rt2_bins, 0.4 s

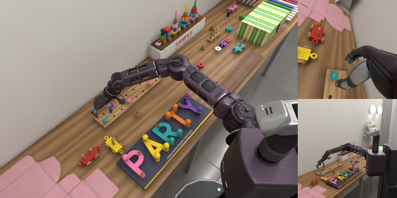R 613 -324 106, 0 1 -100, 93 36 0, 53, tips 13 6 105, 20 72 105, 6 72 105, -8 34 55, -18 33 50. Base. Camera 370 271 994, 3 -61 -79, -100 -4 -1

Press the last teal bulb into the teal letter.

0 129 127 120 127 128 127 86 128 128 128 128 128 128 128 128 128 128 128 128 128 128 128 128 128 128
